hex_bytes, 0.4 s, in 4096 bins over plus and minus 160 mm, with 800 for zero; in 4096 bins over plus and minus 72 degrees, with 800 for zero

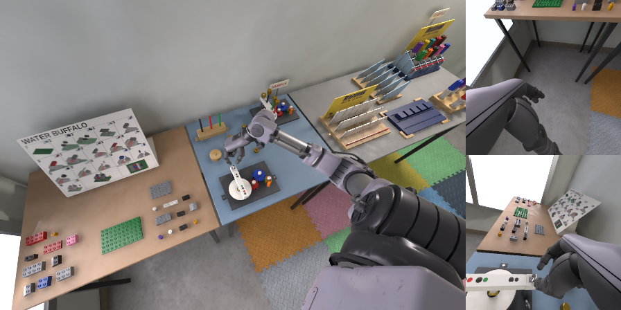R 3 718 382, -1 96 -28, -100 0 3, 5, tips 15 32 124, 22 61 125, 5 44 74, -11 40 66, -27 38 59. L -107 804 -346, 54 84 2, 78 -49 -38, 96, tips 15 12 123, 26 -105 124, 5 -106 125, -16 -106 122, -40 -102 103. Base. Head -53 60. Camera 856, 0 87 50, 100 0 0

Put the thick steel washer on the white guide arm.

76E7397E979584C938E757FF7E28007FD812800800800800800800800800800800800800800800800800000800800800800800800800800800800800800800800800800800800800800
